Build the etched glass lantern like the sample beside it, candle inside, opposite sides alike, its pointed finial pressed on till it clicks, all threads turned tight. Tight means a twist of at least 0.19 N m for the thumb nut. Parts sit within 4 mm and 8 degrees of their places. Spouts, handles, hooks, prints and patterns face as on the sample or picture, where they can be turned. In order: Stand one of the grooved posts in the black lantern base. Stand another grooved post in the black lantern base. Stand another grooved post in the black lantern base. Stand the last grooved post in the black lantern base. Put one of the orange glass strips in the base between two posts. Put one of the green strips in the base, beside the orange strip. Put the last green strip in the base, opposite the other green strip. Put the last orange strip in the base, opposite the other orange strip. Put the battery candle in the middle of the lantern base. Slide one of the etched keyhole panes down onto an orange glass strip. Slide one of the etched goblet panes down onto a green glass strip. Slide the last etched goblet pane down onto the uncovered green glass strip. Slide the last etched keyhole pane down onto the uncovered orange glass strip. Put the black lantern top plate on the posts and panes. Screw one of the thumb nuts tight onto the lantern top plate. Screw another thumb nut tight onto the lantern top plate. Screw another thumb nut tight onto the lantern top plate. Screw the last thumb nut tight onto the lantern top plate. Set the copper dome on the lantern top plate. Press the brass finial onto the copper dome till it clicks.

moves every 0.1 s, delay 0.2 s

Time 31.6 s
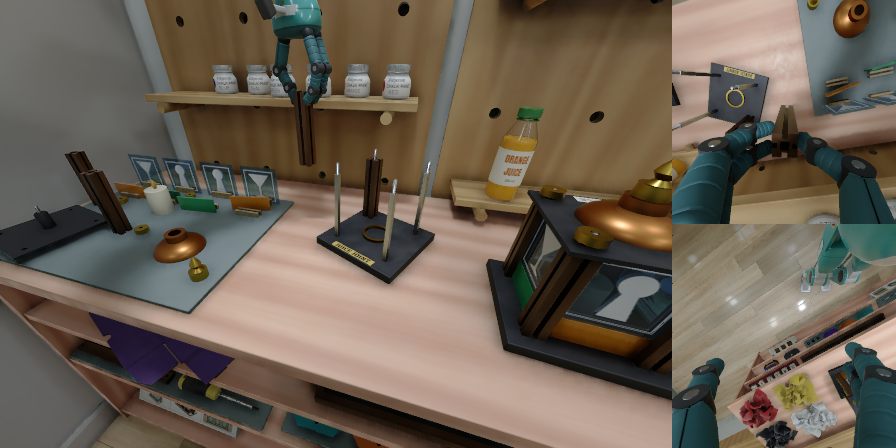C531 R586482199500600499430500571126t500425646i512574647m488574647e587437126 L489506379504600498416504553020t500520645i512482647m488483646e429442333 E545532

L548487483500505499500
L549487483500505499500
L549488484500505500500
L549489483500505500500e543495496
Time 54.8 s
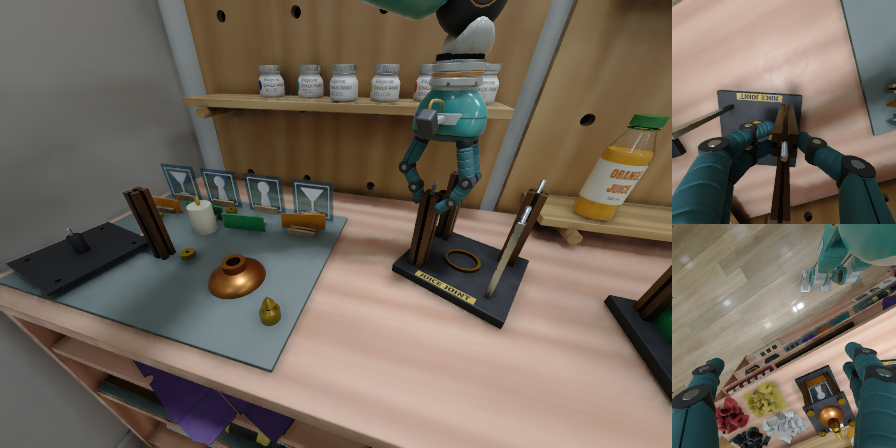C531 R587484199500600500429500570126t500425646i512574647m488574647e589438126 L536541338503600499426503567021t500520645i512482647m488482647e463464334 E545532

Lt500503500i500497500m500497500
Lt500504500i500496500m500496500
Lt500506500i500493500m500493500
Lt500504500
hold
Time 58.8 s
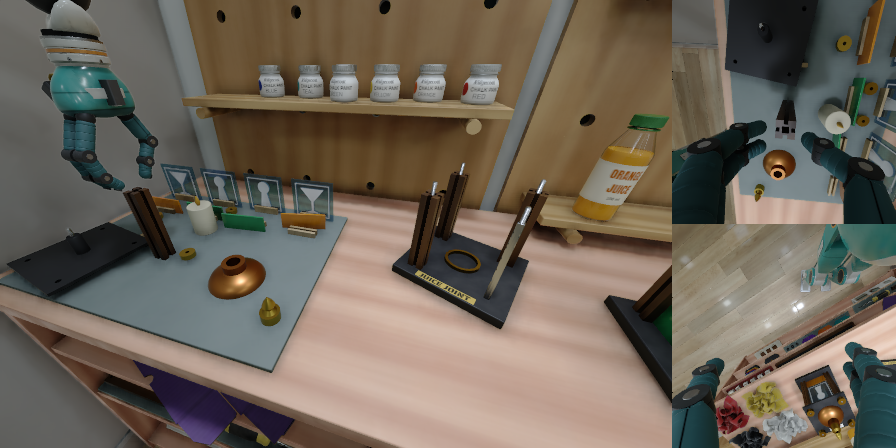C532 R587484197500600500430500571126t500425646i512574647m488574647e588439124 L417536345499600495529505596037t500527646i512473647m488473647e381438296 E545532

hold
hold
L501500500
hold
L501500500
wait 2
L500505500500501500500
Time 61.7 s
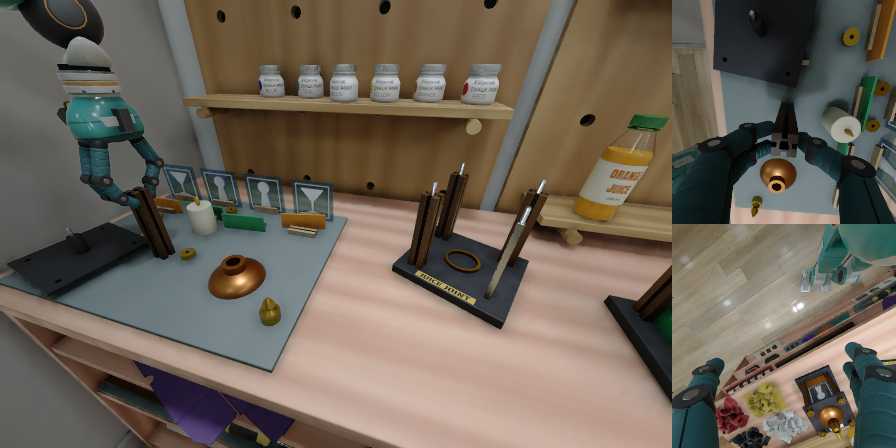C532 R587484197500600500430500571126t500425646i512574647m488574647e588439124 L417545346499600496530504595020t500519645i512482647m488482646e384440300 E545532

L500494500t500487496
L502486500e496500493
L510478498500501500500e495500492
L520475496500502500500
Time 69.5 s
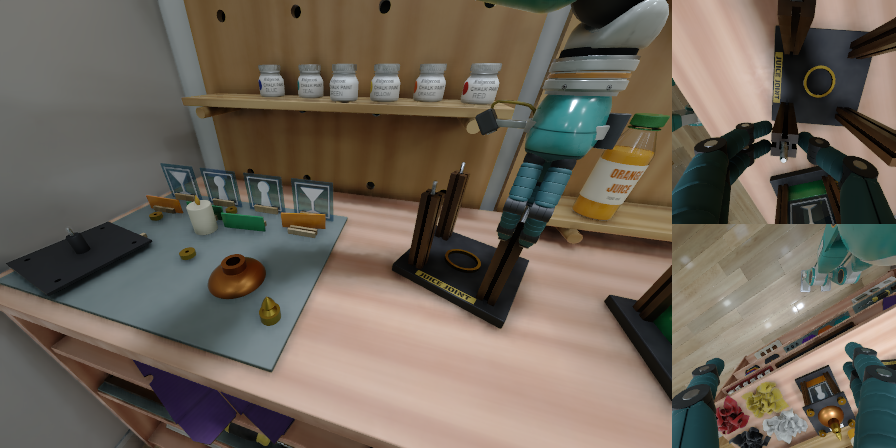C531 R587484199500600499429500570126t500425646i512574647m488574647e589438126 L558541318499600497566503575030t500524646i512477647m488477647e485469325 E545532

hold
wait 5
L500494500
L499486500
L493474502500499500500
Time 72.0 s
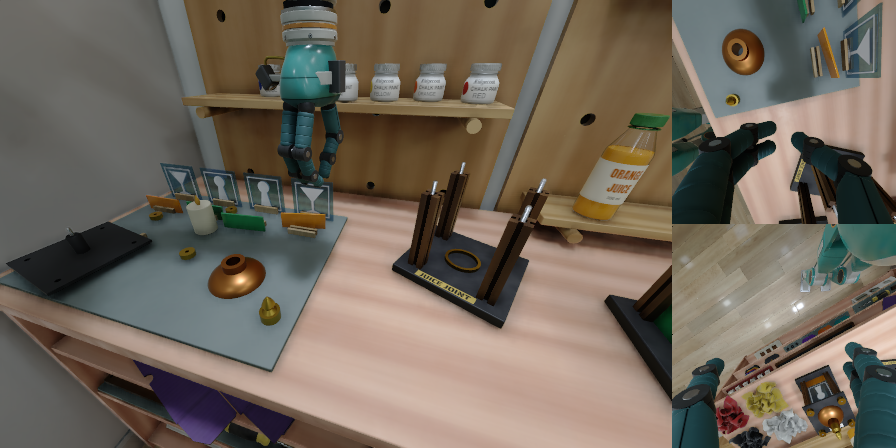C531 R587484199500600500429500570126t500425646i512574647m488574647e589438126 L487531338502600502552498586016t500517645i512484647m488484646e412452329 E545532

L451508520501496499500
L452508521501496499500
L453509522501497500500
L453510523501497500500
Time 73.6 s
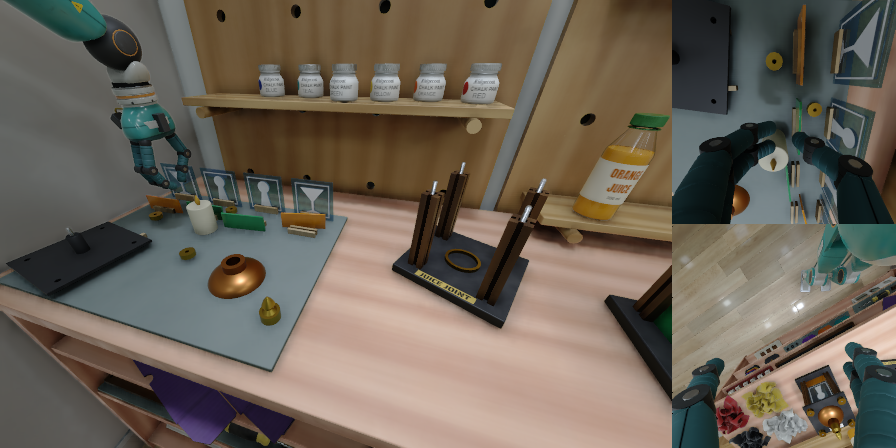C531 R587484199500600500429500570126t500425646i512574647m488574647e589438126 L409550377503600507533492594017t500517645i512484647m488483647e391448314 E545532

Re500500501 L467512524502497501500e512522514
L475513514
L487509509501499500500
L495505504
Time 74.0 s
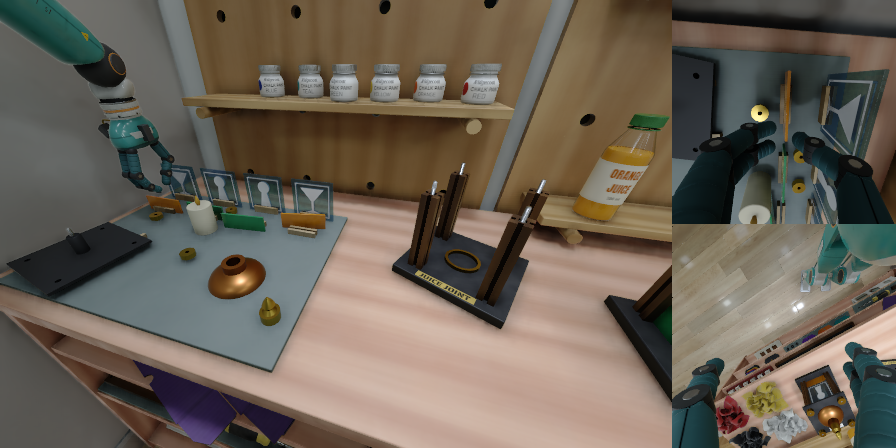C532 R587484197500600499430500571126t500425646i512574647m488574647e588439124 L394558389503600509529491595017t500517645i512484647m488483647e399460322 E545532

hold
hold
hold
L500505500
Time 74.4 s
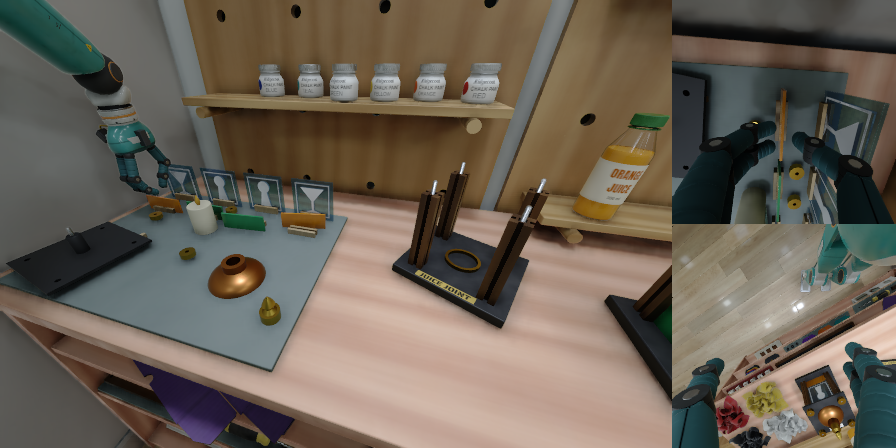C531 R587484199500600500429500570126t500425646i512574647m488574647e589438126 L389559389503600509527490596017t500517645i512484647m488483647e398461322 E545532

L500510500
L500515500
L500516500
L500515499
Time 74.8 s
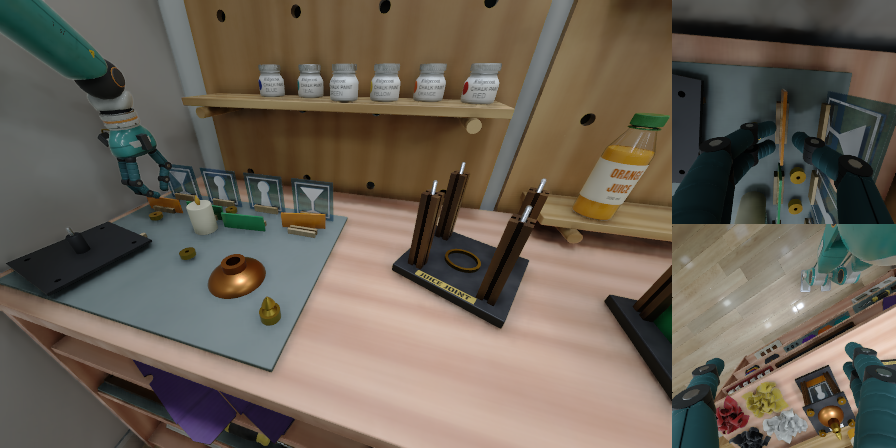C531 R587484199500600500429500570126t500425646i512574647m488574647e589438126 L389562390503600509528490596017t500517645i512484647m488483647e398463323 E545532

L500511500
L500506500501500500500
hold
L500500500
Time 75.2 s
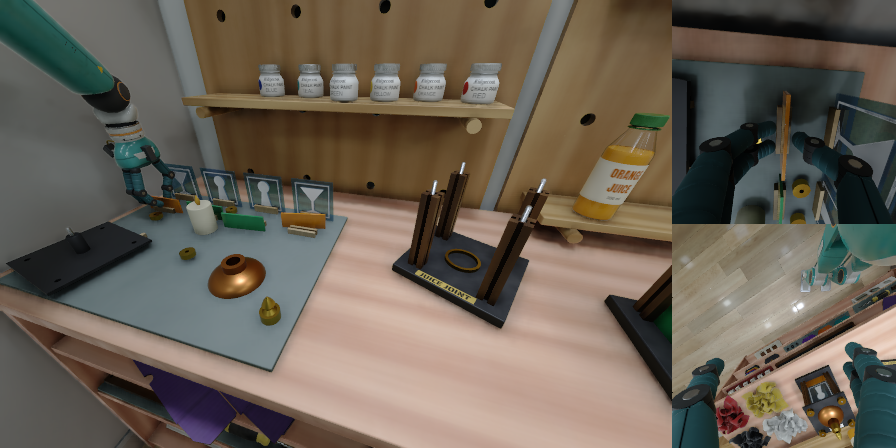C532 R587484197500600500430500571126t500425646i512574647m488574647e588439124 L392568390503599510529490595017t500517645i512484647m488483647e402467324 E545532

Lt500496500i500504500m500505500
Lt500495500i500505500
Li500505500m500506500
Lt500495500i500505500m500506500
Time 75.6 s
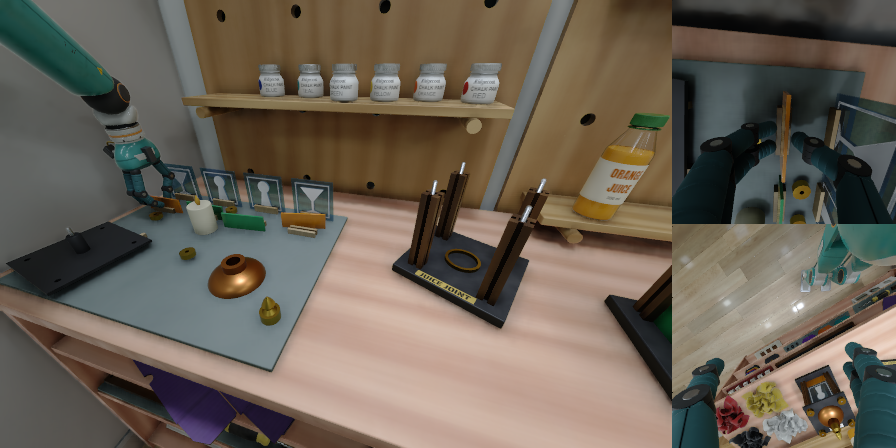C531 R587484199500600500429500570126t500425646i512574647m488574647e589438126 L389568389503599510527490596011t500515645i512486647m488487647e399467324 E545532

Lt500495500i500505500m500506500
Lt500495500i500505500m500506500
Lt500501500i500505500m500501499
Lt500495497i500504498m500505497
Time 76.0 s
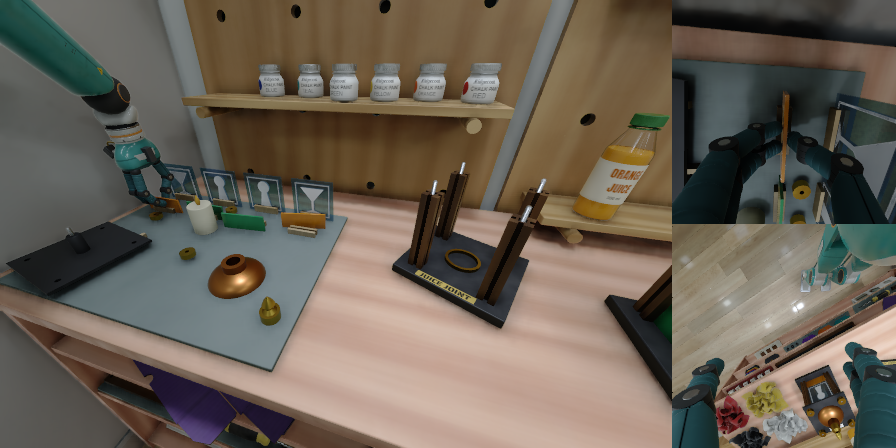C531 R587484199500600500429500570126t500425646i512574647m488574647e589438126 L389568389503599510527490596002t500510646i512491647m488492648e399467324 E545532

Lt500488494i500508496m500509495
Lt500483491i500510494m500512494
Lt500484492m500512495
L500499500t500485493i500510495
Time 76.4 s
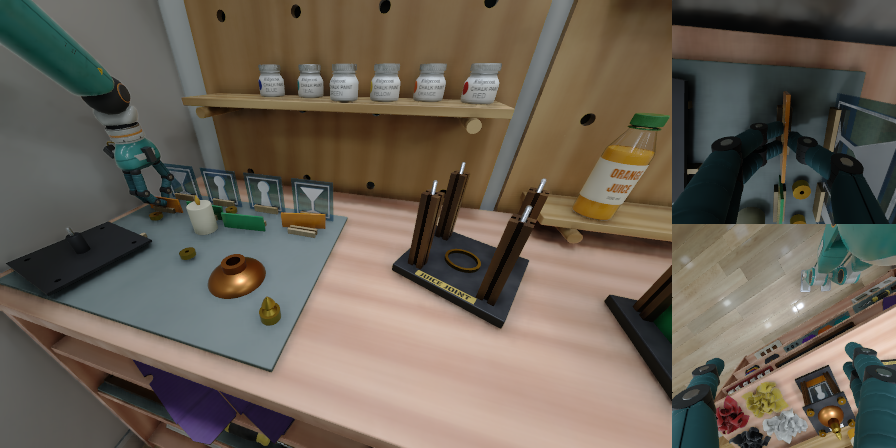C531 R587484199500600500429500570126t500425646i512574647m488574647e589438126 L389568389503599510527490596000t500509645i512493646m488493646e399467324 E545532

L500495500
L501489500
L505480499
L509473498
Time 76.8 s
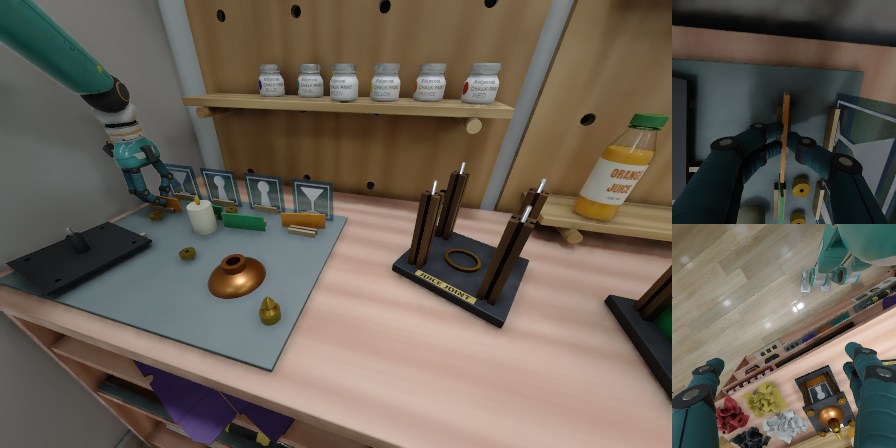C532 R587484197500600500430500571126t500425646i512574647m488574647e588439124 L392566390503599510529490595000t500509645i512493646m488493646e401465324 E545532

L515467496
L519465494
L520467494
L518472495
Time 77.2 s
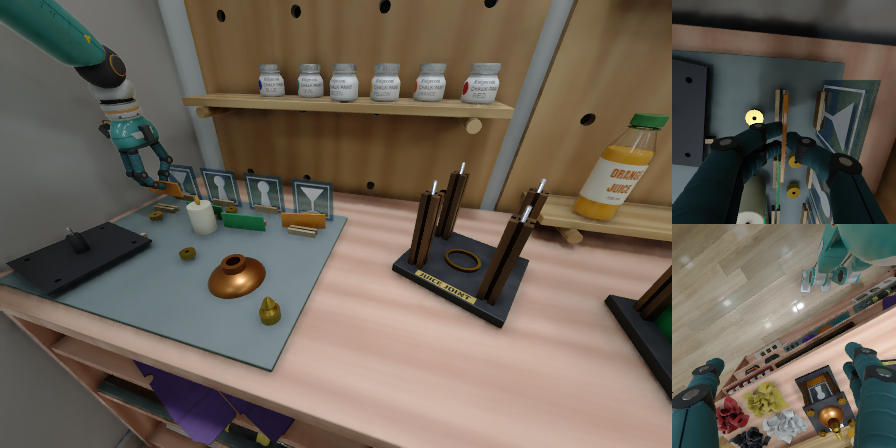C532 R587484197500600500430500571126t500425646i512574647m488574647e588439124 L398553388503599510529489595000t500509645i512492646m488493647e397455319 E545532

L513480496
L508487498
L504494499
hold
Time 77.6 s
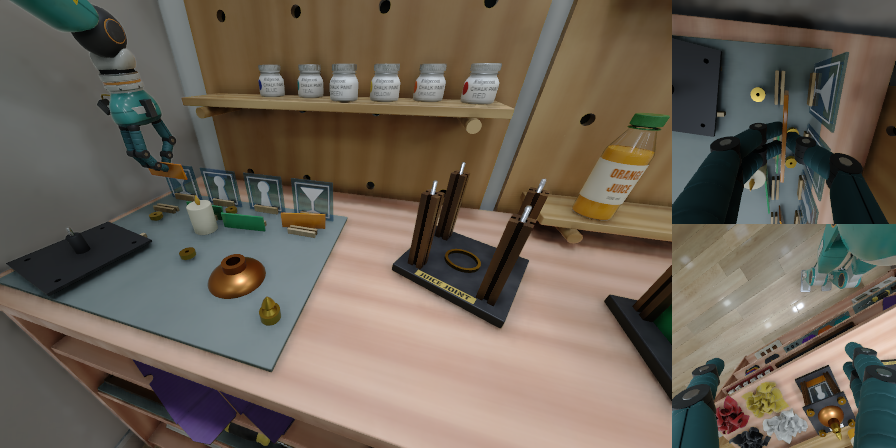C531 R587484199500600500429500570126t500425646i512574647m488574647e589438126 L401543386502599510527489596000t500509645i512492646m488493647e392449315 E545532

hold
hold
B501498500
B505491500
B509483500
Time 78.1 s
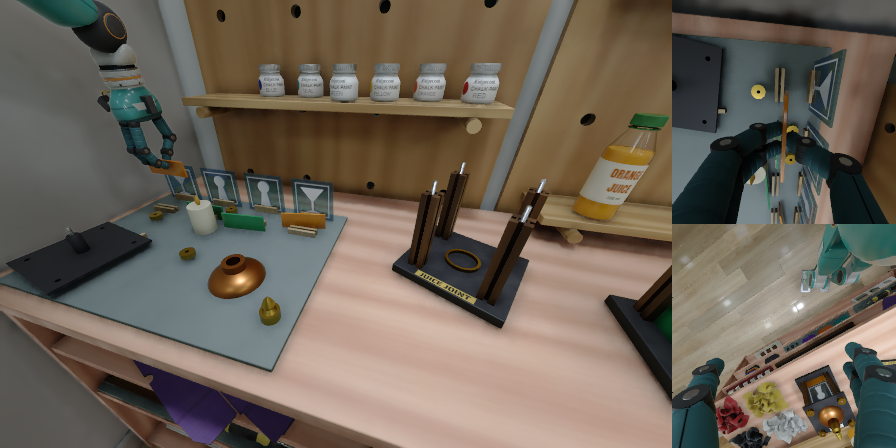C532 R587484197500600500430500571126t500425646i512574647m488574647e589439124 L404543386503599510529490595000t500509645i512492646m488493647e395449316 E545532

B513476500
B515472500
B516470500
B515472500
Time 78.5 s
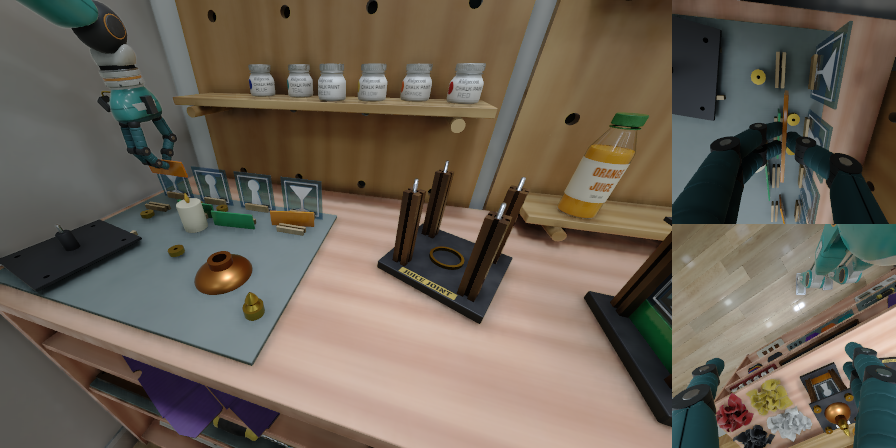C532 R590483197500600500430500571126t500425646i512574647m488574647e591437124 L406542385503599510528490595000t500509645i512492646m488493647e396448314 E545532

B513477499
B509485499
B504493500
hold
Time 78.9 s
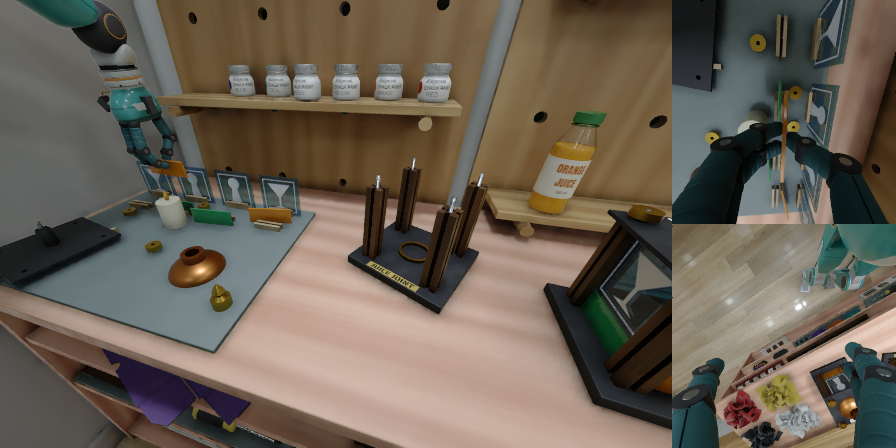C532 R590485197500600500430500571126t500425646i512574647m488574647e590439124 L406543386502599510529490595000t500509645i512492646m488493647e395450316 E545532

hold
hold
hold
hold
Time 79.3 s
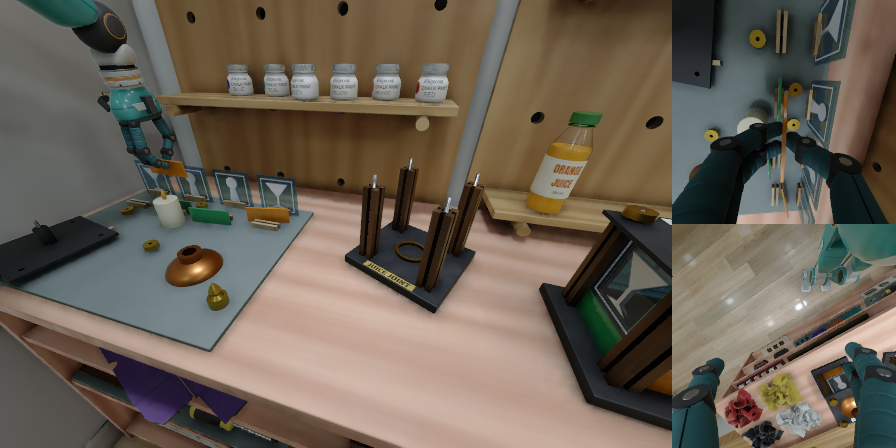C532 R587484198500600500430500571126t500425646i512574647m488574647e589439125 L404544386503599510528490595000t500509645i512492646m488493647e394450316 E545532

hold
hold
L506499499
L514497497500501500500
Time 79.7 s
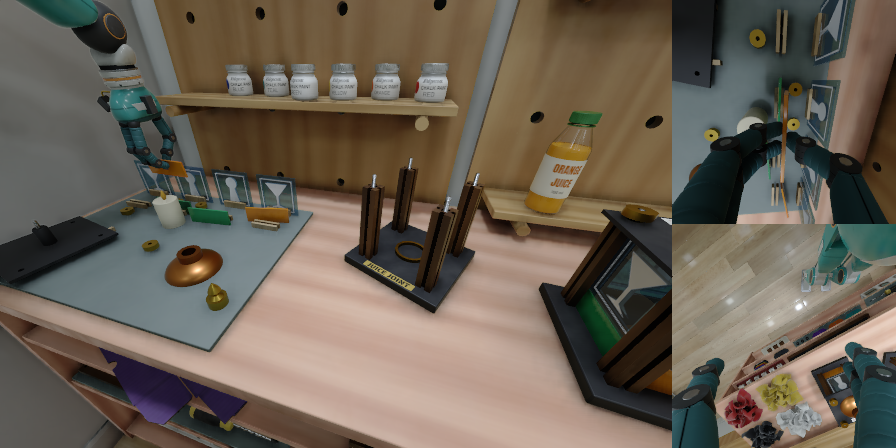C532 R587484198500600500430500571126t500425646i512574647m488574647e589439125 L403544386503599510528490595000t500509645i512492646m488493647e394450316 E545532

L527494494499503500500
L538493491498504501500
L547492490498504501500
L551492489498505501500
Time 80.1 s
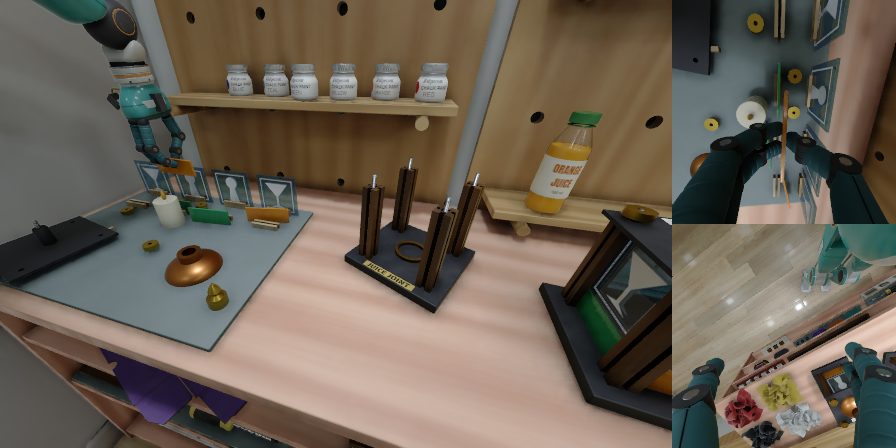C532 R588485197500600500430500571126t500425646i512574647m488574647e589439125 L414542384502600509532491594000t500509645i512492646m488493647e394449316 E545532

L553492488498505501500
L553492488498505501500
L553491489498505500500
L553491489498505500500
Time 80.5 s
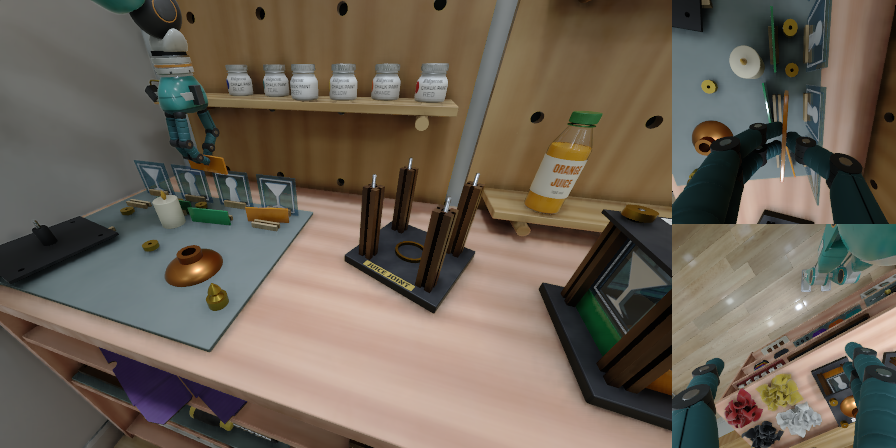C532 R588485198500600500430500571126t500425646i512574647m488574647e589439125 L436538379501600506538494592000t500509645i512492646m488493647e398450319 E545532

L552492488498505501500
L552492488498505501500
L553491489499505500500e526503515
L553491489499505500500
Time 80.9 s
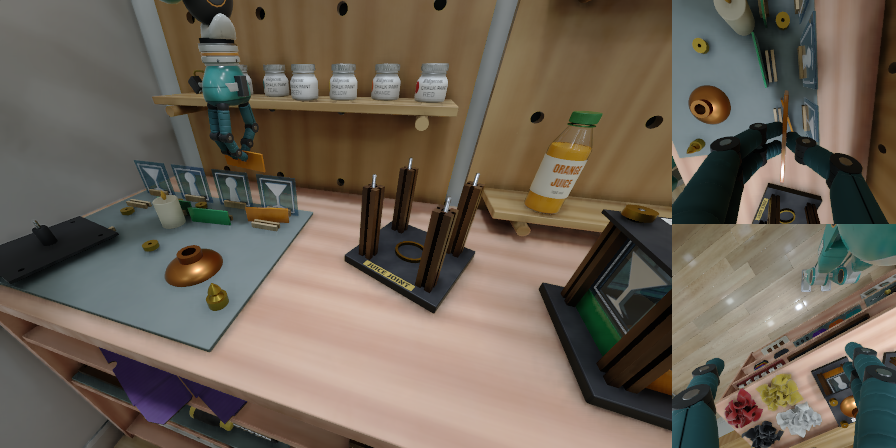C532 R588485198500600499430500571126t500425646i512574647m488574647e589439125 L459534374500600504545497589000t500509645i512492646m488493647e406452325 E545532

L552491488498505501500
L552492488498504501500
L552492489498504501500
L552492489498505501500
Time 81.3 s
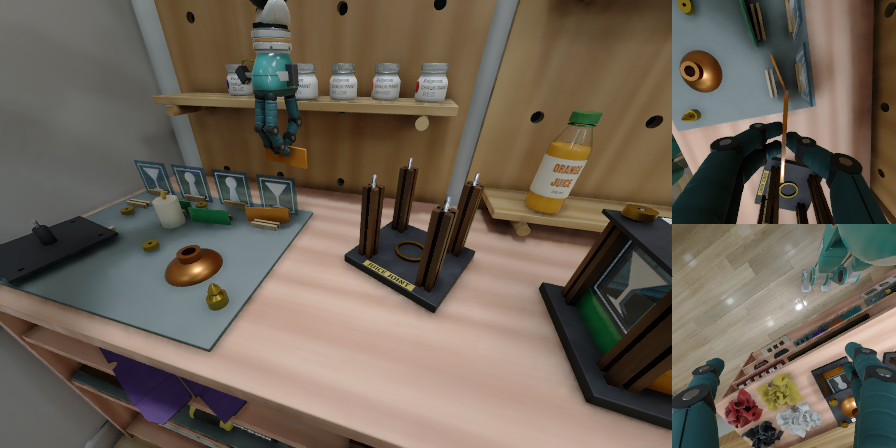C532 R588484198500600500430500571126t500425646i512574647m488574647e589439125 L481530369500600501551499586000t500509645i512492646m488493647e420454331 E545532

L552492488499505501500
L553491488499505500500
L552491489498505500500e547501504
L552492489498505501500
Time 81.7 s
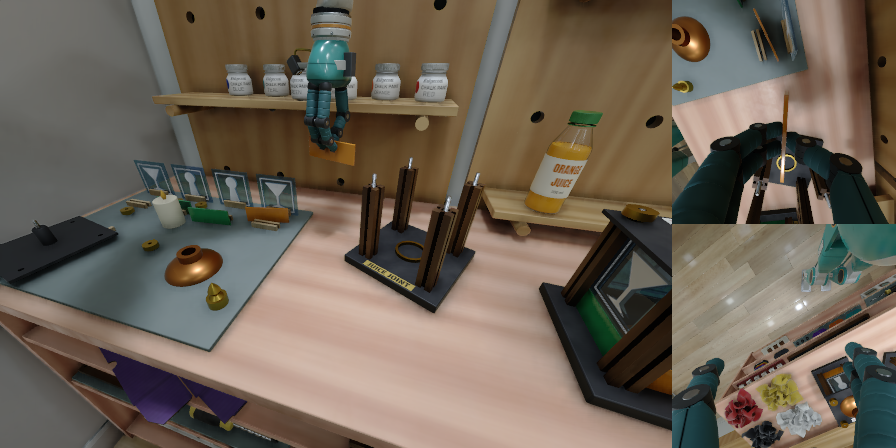C532 R588484197500600500430500571126t500425646i512574647m488574647e589439125 L504527364498600499557502582000t500509645i512492646m488493647e438456335 E545532

L553491488499505501500
L553492488499505501500
L552491489499505500500
L550493489499504500500
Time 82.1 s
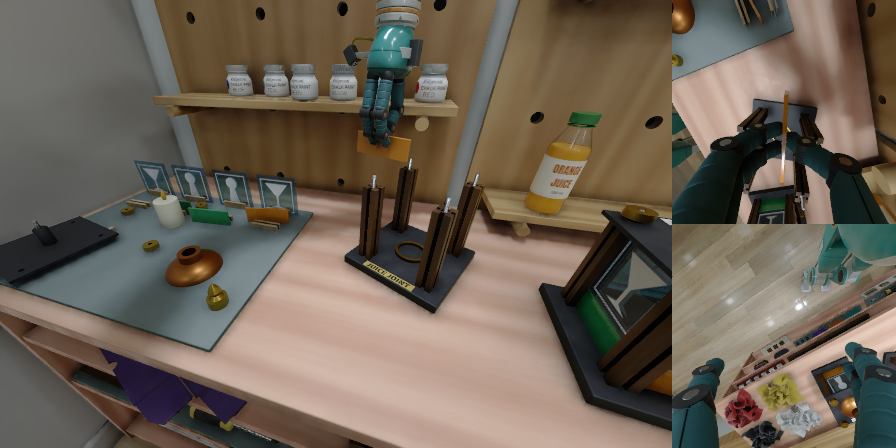C532 R588485198500600499430500571126t500425646i512574647m488574647e589439125 L527523359496600497563505577000t500509645i512492646m488493647e459458334 E545532

L541496491499503500500
L531500493500503500500
L519508496500502500500
L510513498500501500500
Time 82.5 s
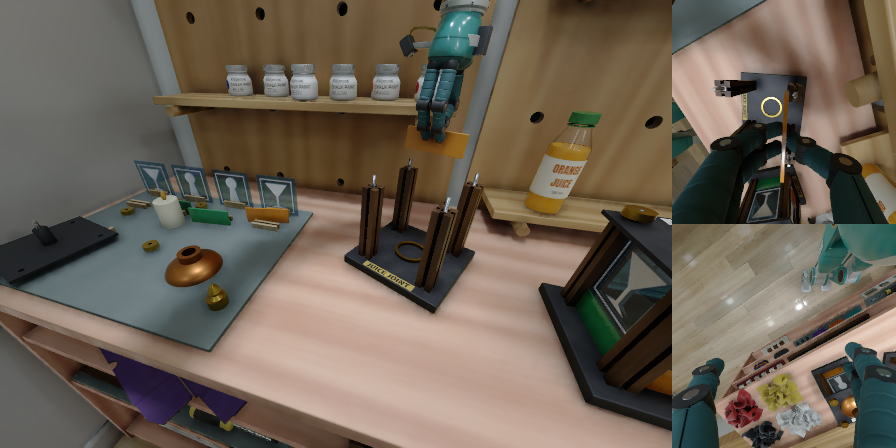C532 R588485197500600499430500571126t500425646i512574647m488574647e589439125 L543521356496600495567506574000t500509645i512492646m488493647e475459330 E545532

L504515500
L501513500
L500508500
hold
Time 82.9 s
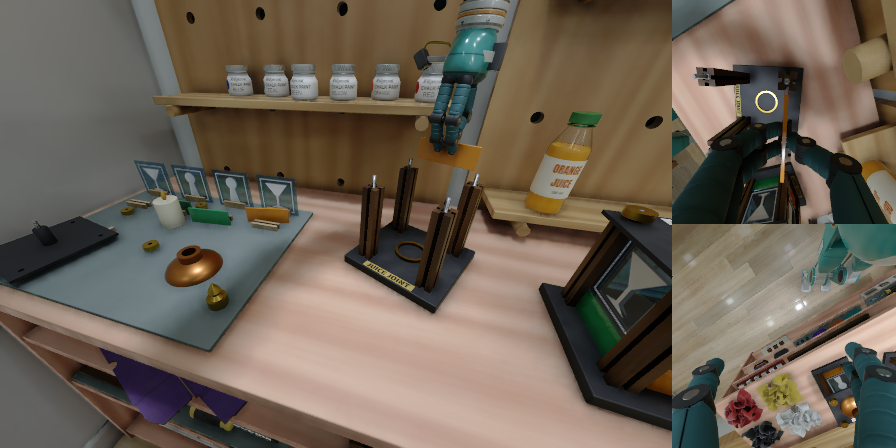C532 R588485198500600500430500571126t500425646i512574647m488574647e589439125 L547526355495600495568507573000t500509645i512492646m488493647e482462327 E545532

hold
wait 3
L499500500
hold
L499500500
